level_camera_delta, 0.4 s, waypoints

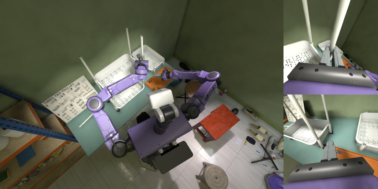R 116 1064 722, -85 45 27, 31 0 95, 0. L -14 750 671, 3 34 94, 100 0 -3, 13. Base. Camera 1259, -2 90 44, 100 2 0

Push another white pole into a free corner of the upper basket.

R500500500 L500503499500500500487 B500500500
